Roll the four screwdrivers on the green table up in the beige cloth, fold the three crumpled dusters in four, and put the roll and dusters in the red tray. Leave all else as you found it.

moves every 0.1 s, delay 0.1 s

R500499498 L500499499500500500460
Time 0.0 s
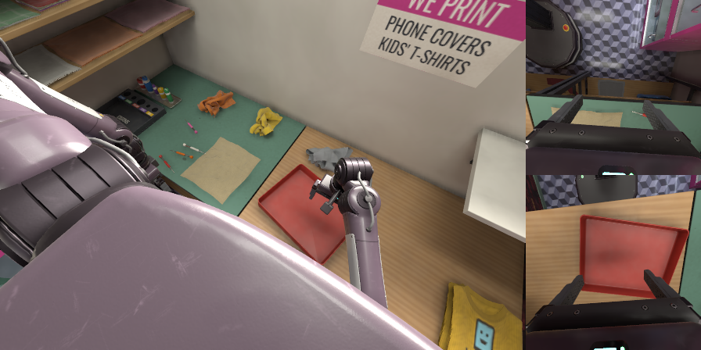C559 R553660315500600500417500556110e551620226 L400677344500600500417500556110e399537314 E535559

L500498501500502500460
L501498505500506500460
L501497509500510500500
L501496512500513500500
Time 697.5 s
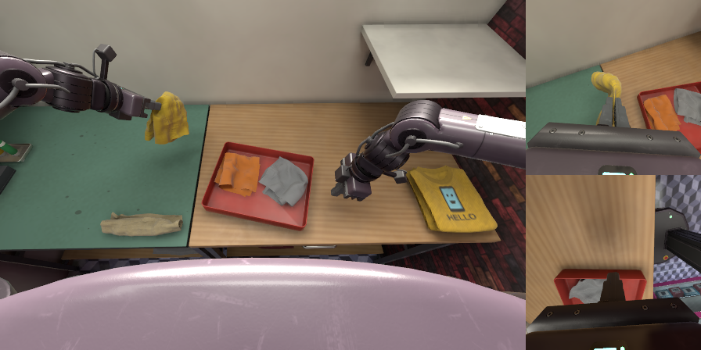C560 R553641317480598503490501400000e623546275 L427603366530573562588504453003e373557256 E500560

L526497486501516505500
L525498485501516505500
L526499484500516504500
L527499484500515504500
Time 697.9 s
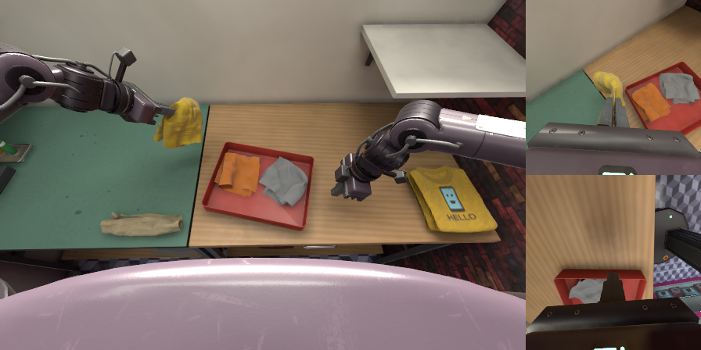C560 R553641317480598503490501400000e623546275 L438603361539575554573510433003e374558259 E500560

L527498483500515505500
L527498482500516505500
L527499481500516505500
L528499481501516504500
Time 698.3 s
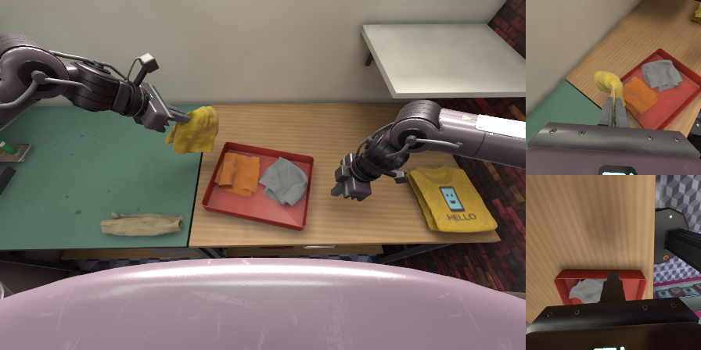C560 R553641317480598503490501400000e623546275 L451602353545578544554515417003e376559263 E500560

L531499479500516504500
L532500477499516504500
L534500475499516503500
L535501473500516503500e511502519
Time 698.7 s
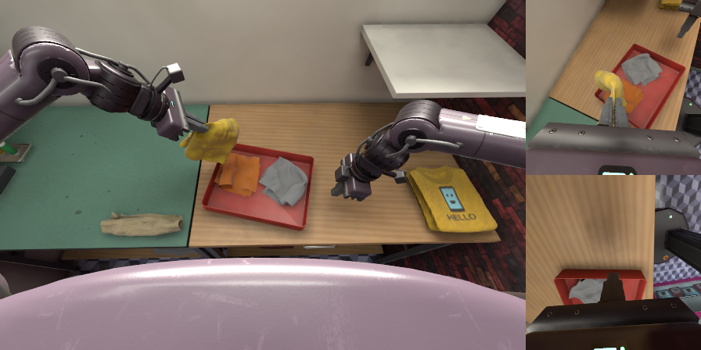C560 R553641317480598503490501400000e623546275 L464603344549581532531518407003e379561270 E500560

L536502472500516503500e512500520
L535503471499515503500e513496521
L534502470499514503500e515495522
L533502471500514503500e515492522
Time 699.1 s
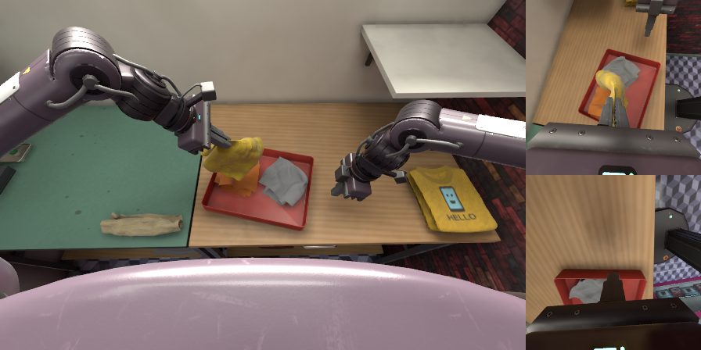C560 R553641317480598503490501400000e623546275 L480604332551584519508518402003e384561278 E500560

L524502478500510502500e513494517
L514501486499506501500e509497511
L506500493
L501499498500501500500
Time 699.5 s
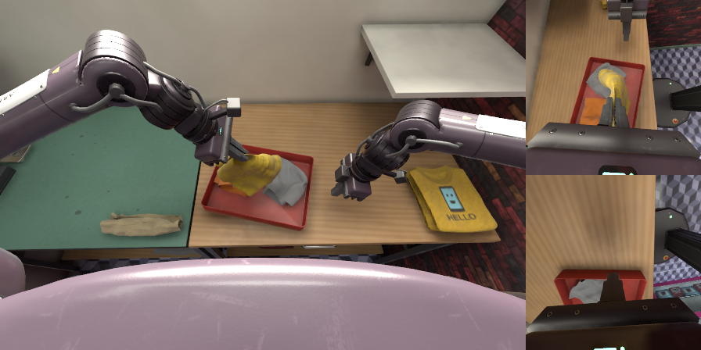C560 R553641317480598503490501400000e622546275 L490605324551585512494517402003e388558286 E500560

hold
L499500499
hold
hold
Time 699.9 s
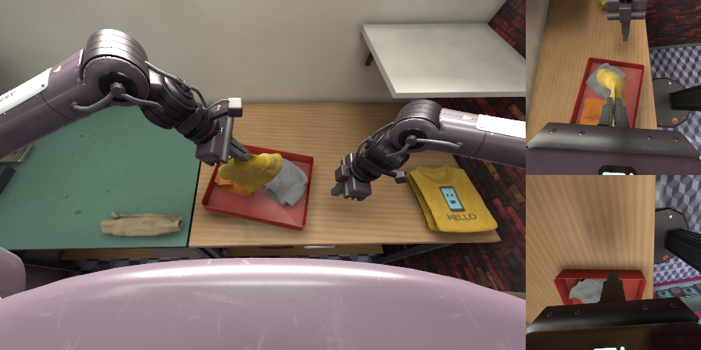C560 R553641317480598503490501400000e623546275 L490605324551585512494517402003e389558286 E500560

hold
L498500499
hold
hold
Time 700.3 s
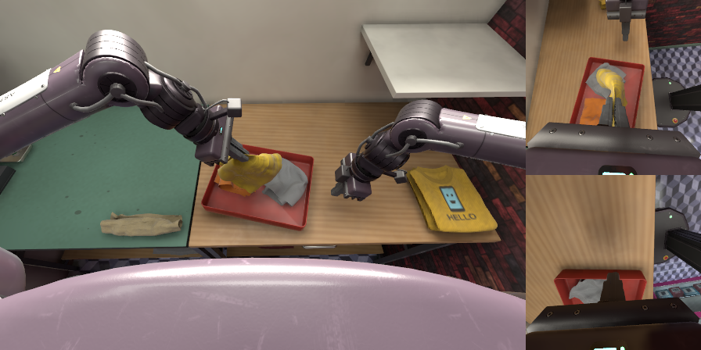C560 R553641317480598503490501400000e623546275 L490605324551585512494517402003e389558286 E500560

hold
hold
hold
hold
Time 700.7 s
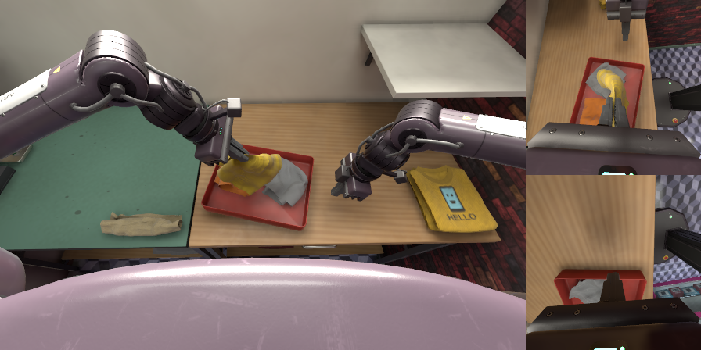C560 R553641317480598503490501400000e623546275 L490605324551585512494517402003e389558286 E500560

hold
hold
hold
hold
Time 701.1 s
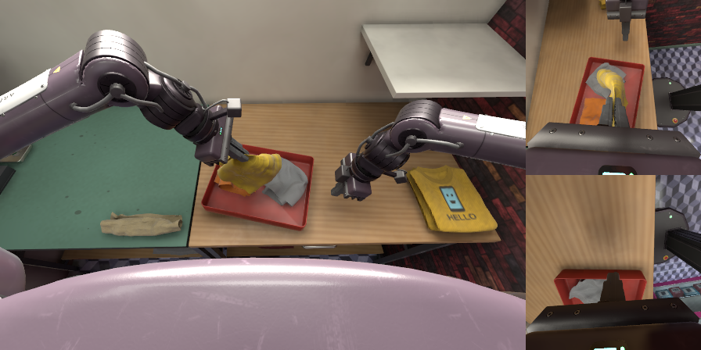C560 R553641317480598503490501400000e623546275 L490605324551585512494517402003e389558286 E500560

hold
hold
hold
hold
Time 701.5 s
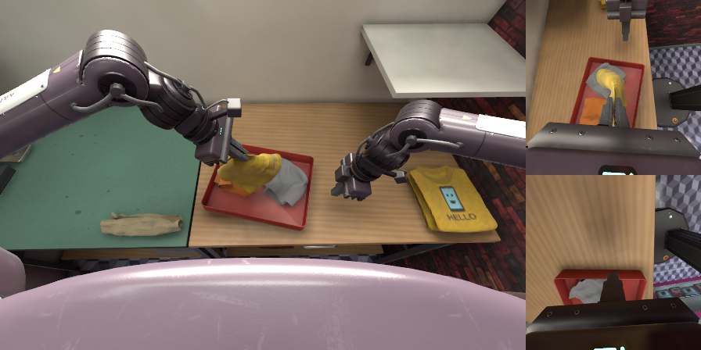C560 R553641317480598503490501400000e623546275 L490605324551585512494517402003e389558286 E500560

hold
hold
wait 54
L501503493500502500500
L502509487500503500500
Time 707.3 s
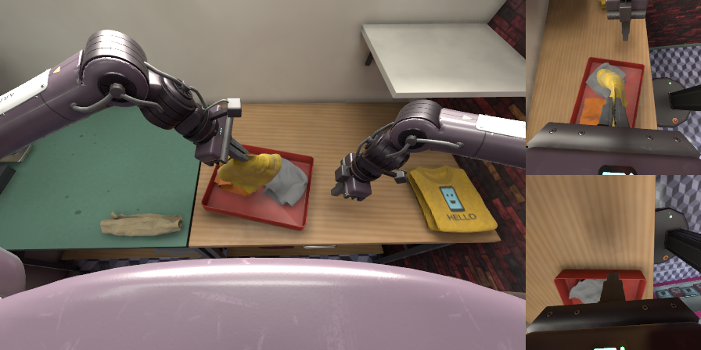C560 R553641317480598503490501400000e623546275 L490605324551585512493517402003e389558286 E500560

L504516483501505500500
L505521482501507500500
L505526487500508500500
L505528494499507500500
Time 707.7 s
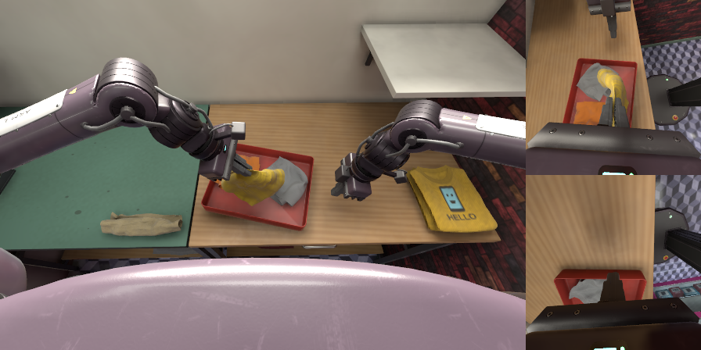C560 R553641317480598503490501400000e623546275 L491612318551585508486518403003e388561285 E500560

L504527503498504500500
L504525510498501500500
L504521517498500500500
L505516522498500500500
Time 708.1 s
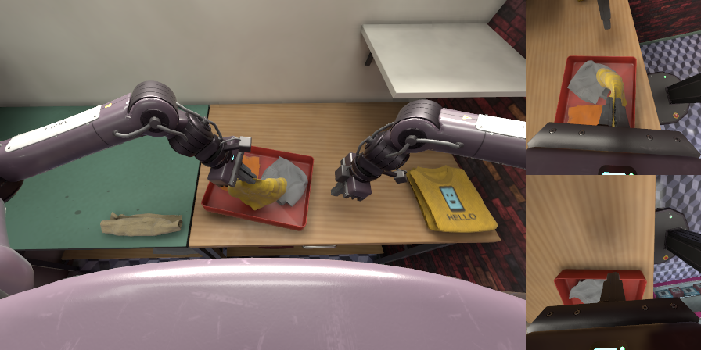C560 R553641317480598503490501400000e623546275 L494625320552586502480515403003e391566286 E500560

L505515524498500501500
L504515524
L504516523499500500500
L504518521498500500500
